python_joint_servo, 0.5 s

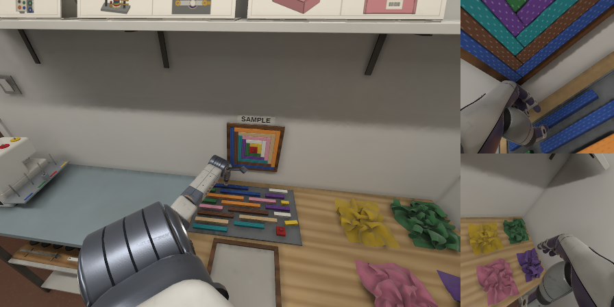R joints 105 10 -74 81 -113 97 -113, 594 35 523, 0 0 -100, 100 0 0, 96, tips 15 -12 123, 21 106 124, 4 106 125, -13 107 122, -28 104 102. L joints 6 38 25 66 18 -52 21, 458 705 46, 3 3 -100, -64 -77 -5, 13, tips 15 -27 124, 15 -67 126, 6 -44 75, -10 -40 67, -21 -39 60. Torso joints 791. Base. Camera 95 75 739, 42 70 -58, 86 -52 0
right.servo_j([1.831, 0.174, -1.295, 1.415, -1.981, 1.701, -1.981])
right.gripper.move(0.096)
right.move_thumb(0.015, -0.012, 0.123)
right.move_index(0.021, 0.106, 0.124)
right.move_middle(0.004, 0.106, 0.125)
right.move_ring(-0.013, 0.107, 0.122)
right.move_little(-0.028, 0.104, 0.102)
left.servo_j([0.099, 0.667, 0.434, 1.152, 0.310, -0.915, 0.373])
left.gripper.move(0.013)
left.move_thumb(0.015, -0.027, 0.124)
left.move_index(0.015, -0.067, 0.126)
left.move_middle(0.006, -0.044, 0.075)
left.move_ring(-0.010, -0.040, 0.067)
left.move_little(-0.021, -0.039, 0.060)
torso.move(0.791)
base.move(0.000, 0.000, 0.000)

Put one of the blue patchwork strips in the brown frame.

left.servo_j([0.106, 0.650, 0.429, 1.127, 0.285, -0.889, 0.390])
left.move_thumb(0.015, -0.027, 0.125)
left.move_middle(0.006, -0.043, 0.075)
